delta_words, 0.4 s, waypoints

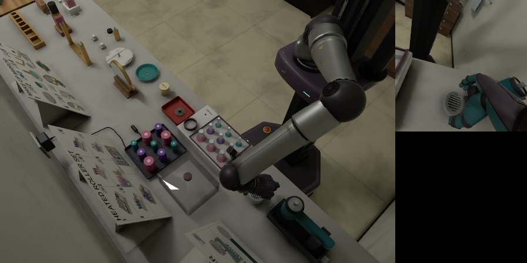R 194 1010 384, 0 100 0, 98 0 21, 73, tips 15 3 125, 24 91 126, 6 91 125, -10 40 66, -22 39 60. Base. Camera 1067, -1 85 53, 100 2 0

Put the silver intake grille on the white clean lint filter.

R down 35 near 1 cw 1 open 1t500500500i500500500m500500500l500500500 B500500500
